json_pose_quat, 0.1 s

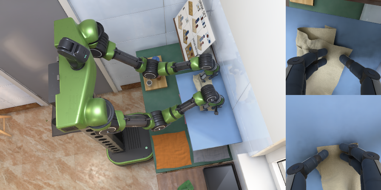R 654 -146 369, -17 2 -99, -97 16 17, 23, tips 0 -19 144, 12 21 147, -12 21 147. L 687 50 371, -17 -2 -99, 98 8 -17, 25, tips 0 21 146, 12 -21 147, -12 -21 146. Base. Camera 350 -612 1825, -6 40 -91, 98 -16 -13
{"right": {"position": [0.654, -0.146, 0.369], "rotation": [0.056, 0.646, -0.759, -0.063], "gripper": 0.023, "thumb": [0.000, -0.019, 0.144], "index": [0.012, 0.021, 0.147], "middle": [-0.012, 0.021, 0.147]}, "left": {"position": [0.687, 0.050, 0.371], "rotation": [0.055, -0.674, -0.734, 0.064], "gripper": 0.025, "thumb": [0.000, 0.021, 0.146], "index": [0.012, -0.021, 0.147], "middle": [-0.012, -0.021, 0.146]}, "base": [0.000, 0.000, 0.000]}

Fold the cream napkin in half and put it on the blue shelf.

{"right": {"position": [0.671, -0.149, 0.366], "rotation": [0.061, 0.646, -0.758, -0.071], "gripper": 0.027, "thumb": [0.000, -0.024, 0.146], "index": [0.012, 0.021, 0.146]}, "left": {"position": [0.691, 0.050, 0.368], "rotation": [0.064, -0.673, -0.733, 0.072], "gripper": 0.027, "thumb": [0.000, 0.023, 0.146], "middle": [-0.012, -0.020, 0.146]}}
